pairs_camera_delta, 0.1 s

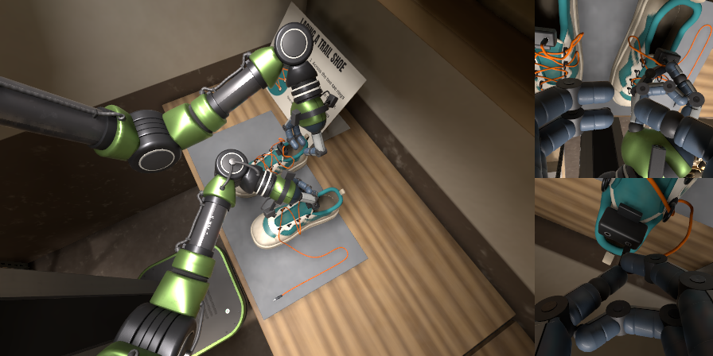R 119 39 667, 73 11 68, -56 -47 68, 0, tips 0 -6 144, 12 6 145, -12 -21 97. L 89 -69 621, 0 62 79, 55 66 -52, 14, tips 0 16 129, 12 -16 131, -12 -15 131. Base. Camera 800, 0 -41 -91

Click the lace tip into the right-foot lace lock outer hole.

R: position x=+1 y=+4 z=+6 rotation rx=-0.3 ry=-0.3 rz=+0.2 thumb thumb_x=+0 thumb_y=-3 thumb_z=+2 index index_x=+0 index_y=-3 index_z=-2 middle middle_x=+0 middle_y=-1 middle_z=+0 | L: position x=+1 y=+0 z=+0 rotation rx=+0.0 ry=-0.1 rz=+0.0 grip=+1 thumb thumb_x=+0 thumb_y=+0 thumb_z=+0 index index_x=+0 index_y=+0 index_z=+0 middle middle_x=+0 middle_y=+0 middle_z=-1 | base forward=+0 left=+0 turn_left=+0.0
